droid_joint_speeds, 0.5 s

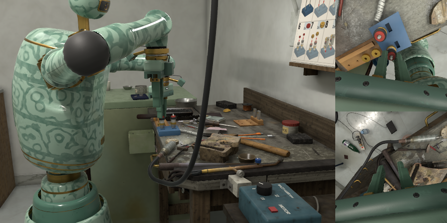R joints 123 65 -88 131 -113 124 -144, 386 -260 197, 0 0 -100, 19 98 0, 28. L joints 94 32 -82 129 -135 119 24, 381 94 77, 0 0 -100, -52 -86 1, 16. Torso joints 217. Base. Camera 431 -1193 376, -2 98 -22, 100 1 -2

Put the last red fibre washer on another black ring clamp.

[0.00, 0.00, 0.00, 0.00, 0.00, 0.00, 0.00, 0.75, 0.00, 0.00, 0.00, 0.01, 0.00, 0.00, 0.01, 0.72, 0.000, 0.000, 0.000, 0.000]
